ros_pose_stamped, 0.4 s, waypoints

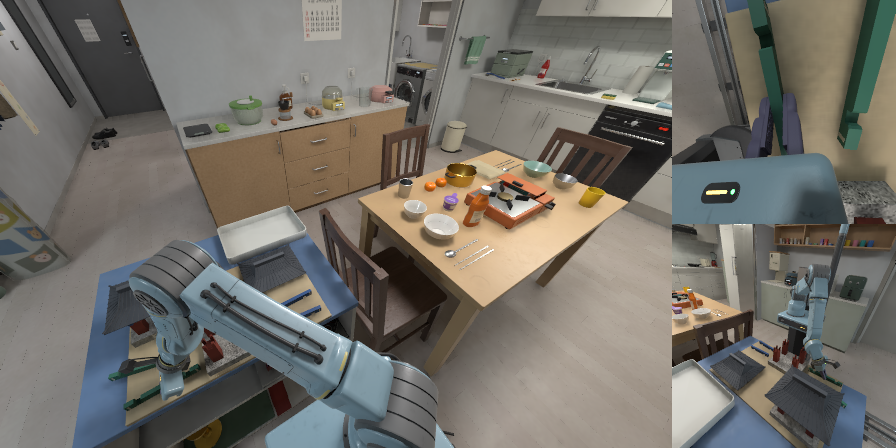R 461 427 29, -3 53 -85, 100 5 0, 11. Base. Camera 13 141 809, 66 -39 -65, -51 -86 0
pose: {position: {x: 0.4613, y: 0.4266, z: 0.0290}, orientation: {x: -0.662, y: -0.696, z: -0.192, w: 0.201}}
gripper: {position: 0.0111}
base: {forward: 0.0000, left: 0.0000, turn_left: 0.000}

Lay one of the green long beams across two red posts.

pose: {position: {x: 0.4312, y: 0.4072, z: 0.0943}, orientation: {x: -0.667, y: -0.691, z: -0.194, w: 0.199}}
gripper: {position: 0.0002}
base: {forward: 0.0000, left: 0.0002, turn_left: 0.000}
